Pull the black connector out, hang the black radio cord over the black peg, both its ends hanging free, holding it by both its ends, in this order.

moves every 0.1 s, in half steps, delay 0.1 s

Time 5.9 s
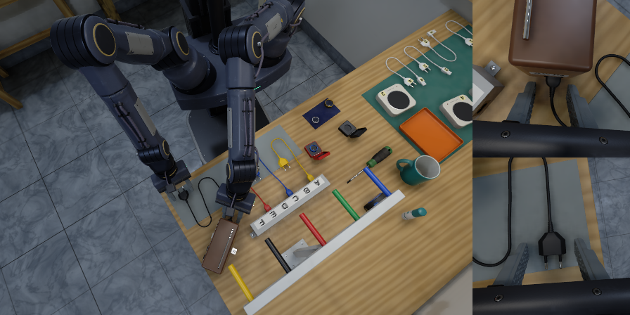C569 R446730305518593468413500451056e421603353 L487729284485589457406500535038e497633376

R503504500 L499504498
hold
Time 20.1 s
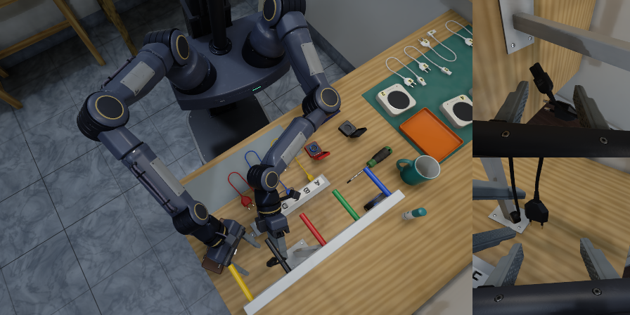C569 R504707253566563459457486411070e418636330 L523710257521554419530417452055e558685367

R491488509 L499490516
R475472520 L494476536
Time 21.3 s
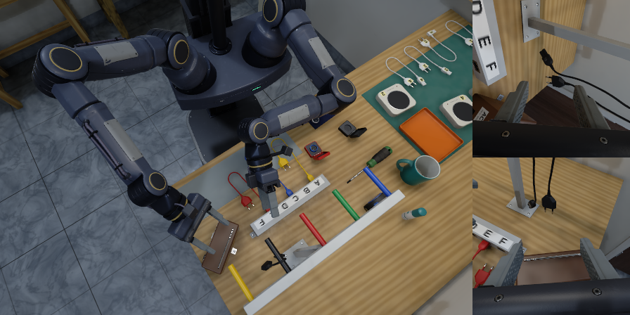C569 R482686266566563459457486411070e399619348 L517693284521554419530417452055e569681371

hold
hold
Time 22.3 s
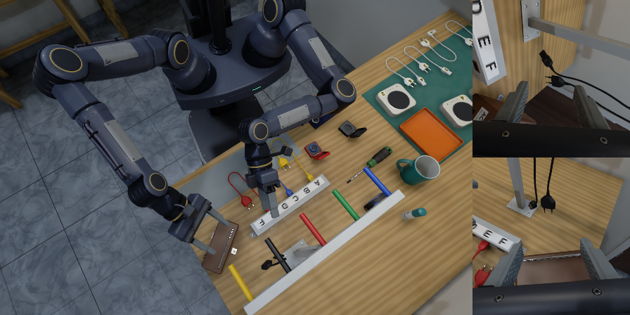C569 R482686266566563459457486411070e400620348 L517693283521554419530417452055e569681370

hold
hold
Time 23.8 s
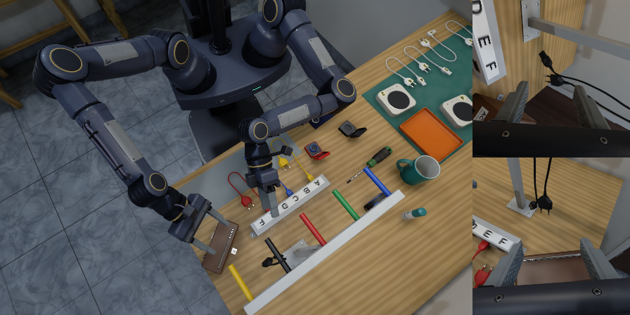C569 R482686266566563459457486411070e400620348 L517692284521554419530417452055e569680370

done
